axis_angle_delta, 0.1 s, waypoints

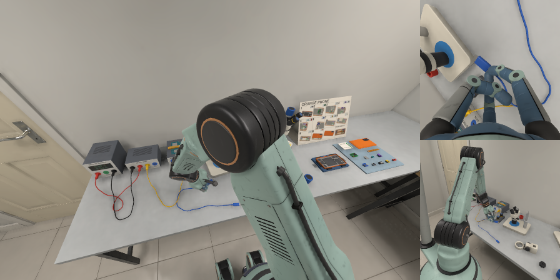R 400 134 846, 17 -39 -91, -37 83 -42, 10, tips 0 27 98, 5 2 145, -6 1 145. Base. Camera 54 192 1498, 70 -16 -70, -22 -98 0

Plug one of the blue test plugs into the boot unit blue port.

position: 1.8 4.2 0.5; rotation: 0.00 0.00 1.00 20.4; gripper: 0.6; thumb: 0.0 0.1 0.0; index: -1.0 -0.1 -0.5; middle: 0.9 0.0 -0.4
